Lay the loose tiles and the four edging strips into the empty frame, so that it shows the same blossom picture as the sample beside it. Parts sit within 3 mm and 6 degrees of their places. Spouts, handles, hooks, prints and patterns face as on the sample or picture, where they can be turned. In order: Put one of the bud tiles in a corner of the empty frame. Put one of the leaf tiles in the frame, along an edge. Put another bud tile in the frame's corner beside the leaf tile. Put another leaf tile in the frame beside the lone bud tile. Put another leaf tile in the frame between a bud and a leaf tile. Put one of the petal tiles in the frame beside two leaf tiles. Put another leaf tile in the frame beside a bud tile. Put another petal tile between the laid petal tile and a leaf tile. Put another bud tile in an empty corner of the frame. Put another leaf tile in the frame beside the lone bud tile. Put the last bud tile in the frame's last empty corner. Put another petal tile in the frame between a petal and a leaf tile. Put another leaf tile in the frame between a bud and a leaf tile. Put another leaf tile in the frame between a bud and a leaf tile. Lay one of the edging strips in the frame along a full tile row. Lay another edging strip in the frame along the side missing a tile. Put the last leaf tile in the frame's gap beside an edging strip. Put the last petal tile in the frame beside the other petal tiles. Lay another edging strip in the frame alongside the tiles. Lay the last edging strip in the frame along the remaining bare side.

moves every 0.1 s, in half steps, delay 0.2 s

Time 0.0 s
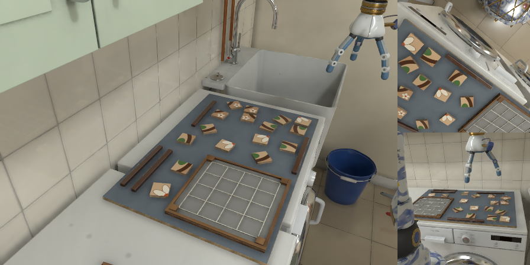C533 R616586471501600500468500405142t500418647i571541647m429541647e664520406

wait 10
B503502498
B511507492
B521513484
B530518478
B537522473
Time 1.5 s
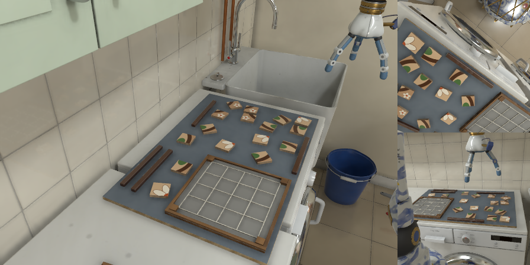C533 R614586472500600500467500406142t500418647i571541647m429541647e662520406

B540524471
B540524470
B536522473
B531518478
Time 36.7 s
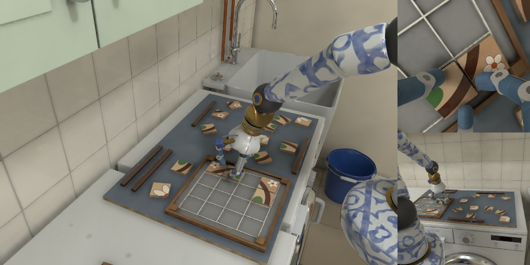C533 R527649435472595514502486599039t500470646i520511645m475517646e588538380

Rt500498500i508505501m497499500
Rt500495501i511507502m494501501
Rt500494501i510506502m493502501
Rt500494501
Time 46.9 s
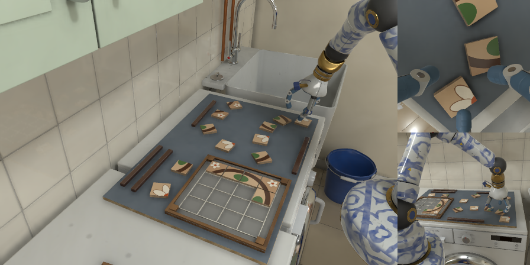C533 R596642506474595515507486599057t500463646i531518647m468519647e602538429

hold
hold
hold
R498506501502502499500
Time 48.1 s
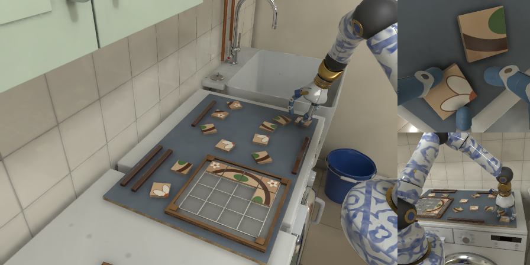C533 R599651511475595517509484598047t500469647i528516647m472516647e600544436

Rt500506498i495497497m508495497
Ri495497497m509494497
hold
Ri498499500
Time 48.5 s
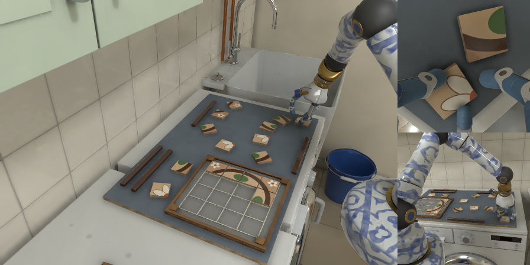C533 R599651511475595517509484598042t500471646i523513646m473517647e600544436

R500496500
R500492500
R500484500
R498478497
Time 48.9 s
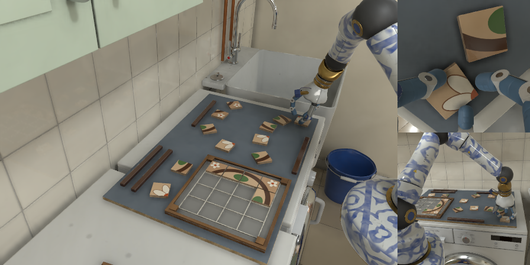C533 R599651511475595517509484598039t500471646i519511644m475518647e600544436

R489472481498492501500
R474470462498482501500
R458474434498468501500
R443480413498458501500
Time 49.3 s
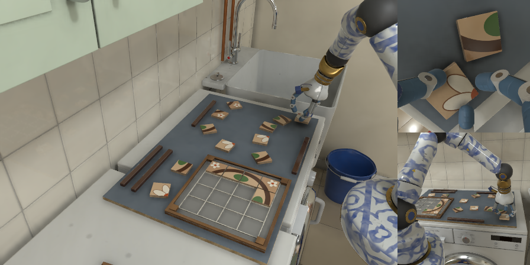C533 R598647510475595516507485599038t500471646i519511644m475518647e601541433

R432488399497450499500
R428496394497448499500e506476447
R425500389496446500500
R425500389496446500500
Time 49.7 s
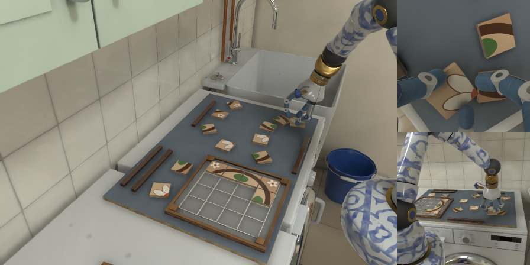C533 R587643493471595508479485597038t500471646i519511644m475518647e604534423

R426500390496446500500
R426500390496446500500
R426500390496446500500
R426500390496448500500e486498466
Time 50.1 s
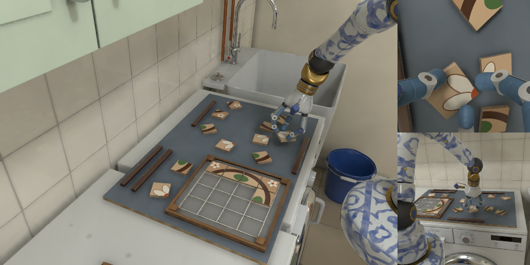C533 R571643469470595494443487581038t500471646i519511644m475518647e605530413

R427500392496448498500
R425500389496446498500
R425500389497446499500
R427500392496450500500
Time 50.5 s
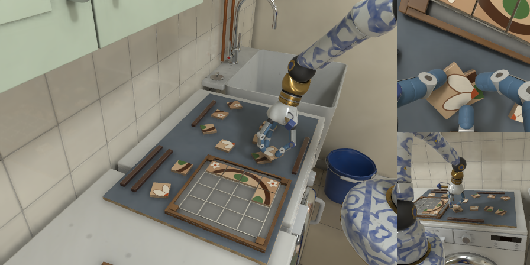C533 R555643446476595482416489553038t500471646i519511644m475518647e603529406

R432504399496452500500
R440508410497456499500e461522474
R458512434497470499500
R472514458497482499500
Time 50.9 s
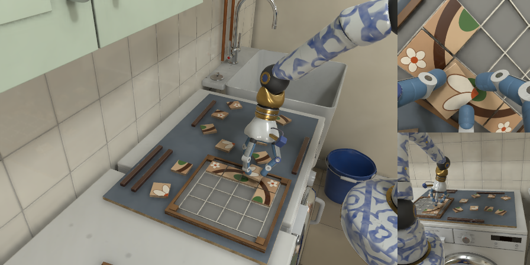C533 R540643423486595472402491518038t500471646i519511644m475518647e596532400

R487508482498490501500
hold
hold
hold
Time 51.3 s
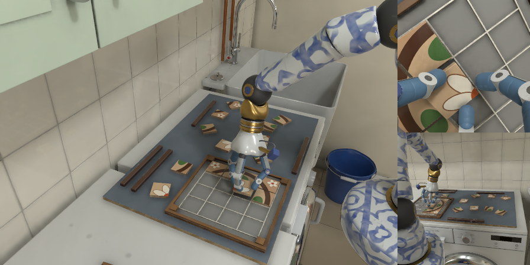C533 R533646413492595469400492502038t500471646i519511644m475518647e591535397

hold
hold
R501506502500502500500
R503512501498504501500
R502512499
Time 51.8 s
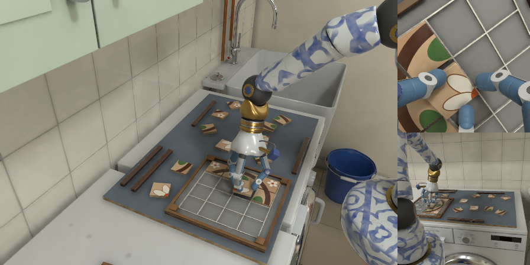C533 R533646413492595469400492502038t500471646i519511644m475518647e591535397

R500510500
hold
R501504502
R501502502t500502499i503502501m503495499
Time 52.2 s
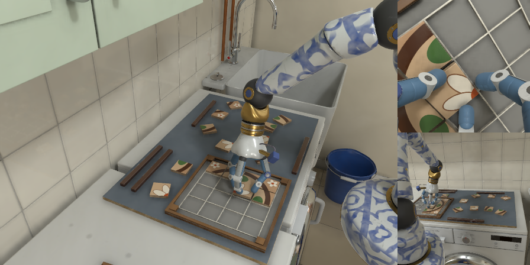C533 R533648413491595469400491503038t500471646i519511644m475518647e590536398

Rt500497500i508505502m497498500
Rt500493500i512506502m493500500
Rt500493500i510505501
Rm493501500
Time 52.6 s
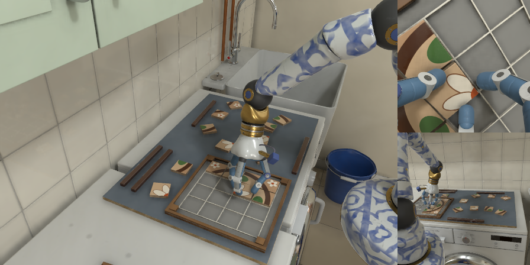C533 R533649413491595469400491503041t500470646i522513645m475518647e590536398

Rm497501500
Ri501501500
Rt500499500m501500500
hold
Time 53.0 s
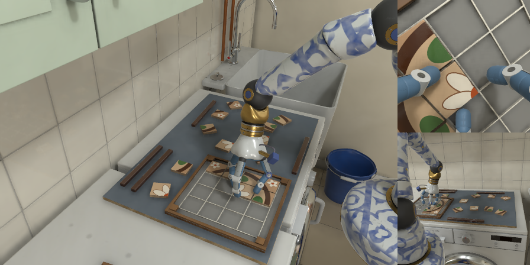C533 R533649413491595469400491503057t500463646i531518646m468518647e590536398

hold
R500494500
R500486500t500499501
R500476500
R501470502m499500500
R507468519
R517470543t500501499
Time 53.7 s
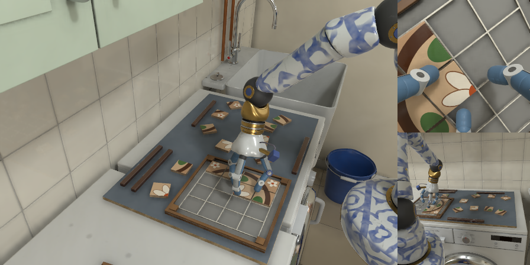C533 R533646413491595469400491503057t500462647i531518646m469518647e591535398

R529476574501500502500
R538482601
R545490616502502503500e501504539
R548496621
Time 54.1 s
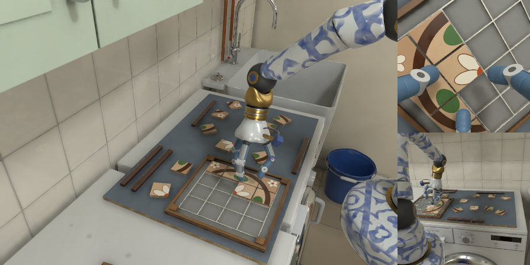C533 R537640421490595469401491503057t500463646i531518646m468518647e595533401

R549500623503500501500
R547500624504500502500
R547500624
R547500624504502502500
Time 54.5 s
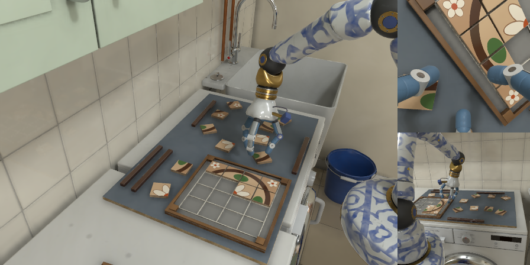C533 R547639447488595470401489504057t500463646i531518646m468518647e595535411

R547500624e493534562
R547502619504500502500
R544512614504500502500
R541526602504502502500
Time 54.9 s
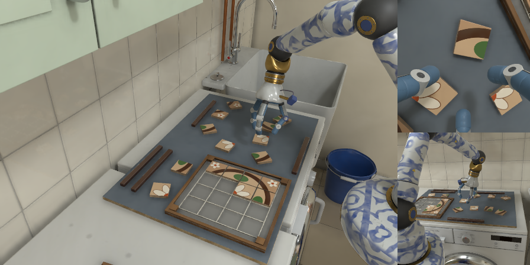C533 R557639473486595471401487505057t500463646i531518646m468518647e594541425

R528542572
R518550545
R508534521
R501512506
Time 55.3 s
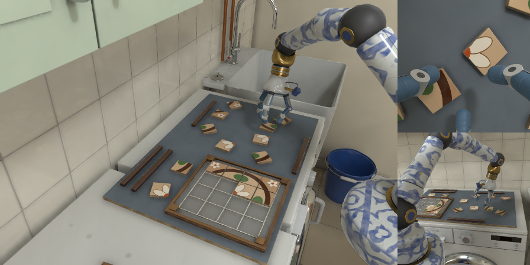C533 R566644494485595473401486505057t500463646i531518646m468518647e594550439

hold
hold
R498506501
R496514500
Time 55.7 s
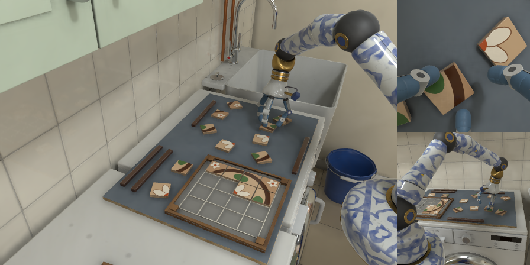C533 R567648497485595473401486505057t500463646i531518646m468518647e594553442

R494514501503502501500
R497510502t500502500i498499500m503499500
R500506500t500508500i493496500m508496500
R500504500t500503500i499499500m502500500
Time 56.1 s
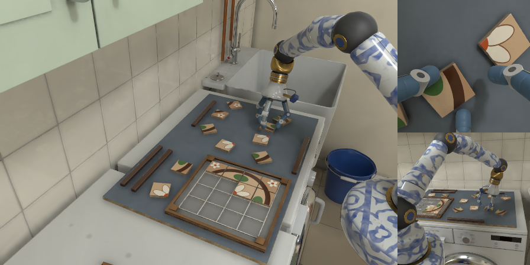C533 R566650497485595474401485505057t500463646i531518646m468518647e593554443

Rt500504499i494497498m506497498
Rt500506499i493496498m508495498
Rt500506499
hold
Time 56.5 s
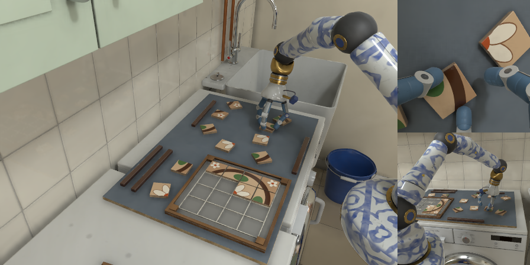C533 R566651497484596475401485506048t500468646i528516646m472516646e593554443

hold
hold
R500496500
R500492500
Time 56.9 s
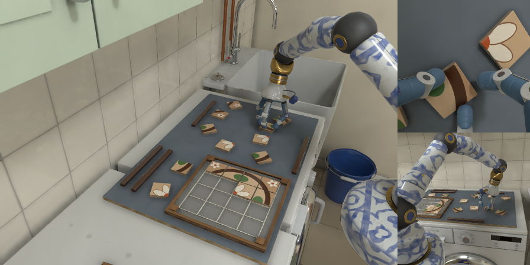C533 R566651497484596475401485506041t500469646i521512645m474516647e593554443

R500484500
R498478497
R487472482500510500500e495482477
R473470463498524501500e494470459
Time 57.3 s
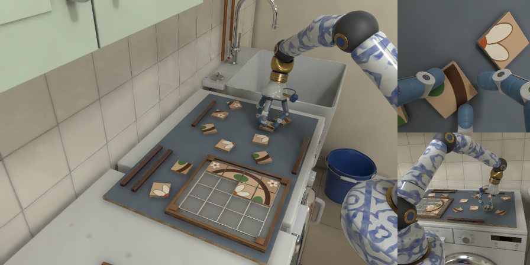C533 R566649497484595475401485506040t500469646i521512644m476517647e594553442

R451472439501538502500e493458439
R436480417501550502500e493450420
R425488403502560503500e493452408
R419494397502564503500
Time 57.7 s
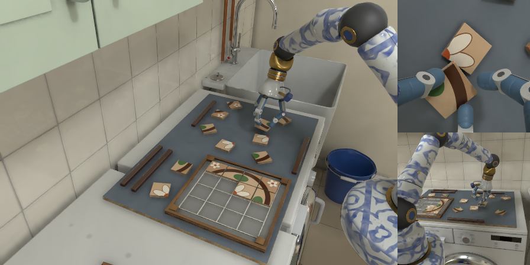C533 R558644488479595479405484526040t500469646i521512644m476517647e593547434

R419498397501564502500
R418500396501566502500
R418500396503566501500
R419500394503564501500e481498395
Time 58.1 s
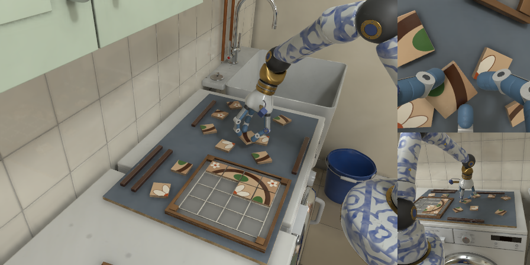C533 R540643467470595493427482566040t500469646i521512644m476517647e591538414

R417500394503564501500e473514386
R417502394503564501500e468532379
R422504402503560501500e466546383
R431506413501552502500e469556395
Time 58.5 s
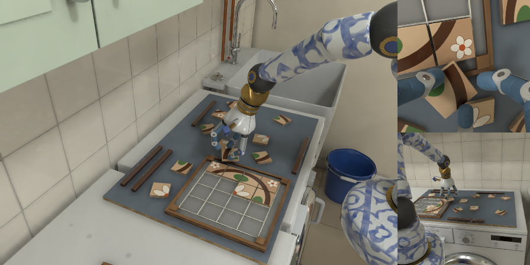C533 R522643445471595510465480592040t500469646i521512644m476517647e587538392

R450512437501538502500e475550424
R469516460501526502500
R486510481
R496504493500504500500
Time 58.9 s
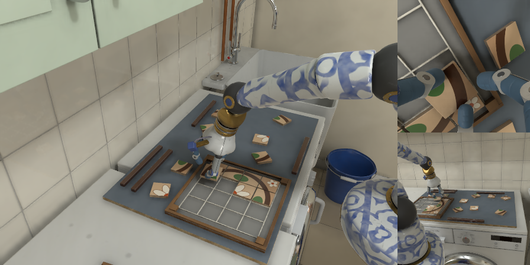C533 R509645430476595521498478598040t500469646i521512644m476517647e580549370

hold
hold
R503504501
R504510502
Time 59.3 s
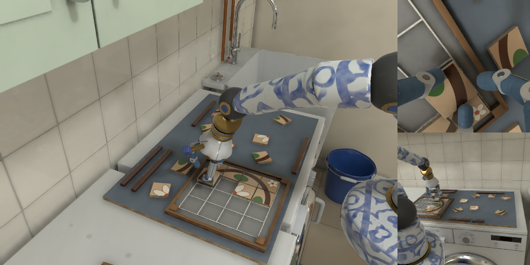C533 R508646428477595522502478598040t500469646i521512644m476517647e579551367

R502512503
R502510503501498502500
R503506501
R502504499500500500500m504495498
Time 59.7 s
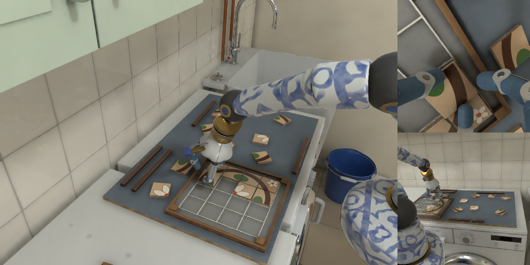C533 R509648429477595522502478598040t500469646i521512644m476517647e579552368

Rt500502499i502501500m501497498
Rt500498500i507504502m496499500
Rt500495500i510506502m493501500
Rt500494501i509505502m493502501
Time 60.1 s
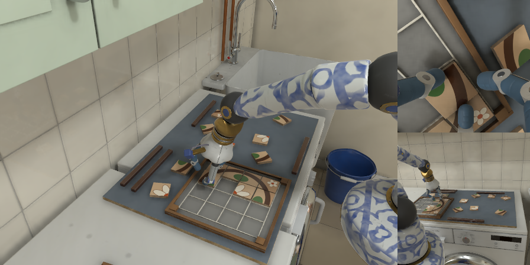C533 R509649429476595522501478597041t500469646i522513645m476517646e579552368

Rt500494501
Rt500497500
R500500500t500499500
Rt500501500
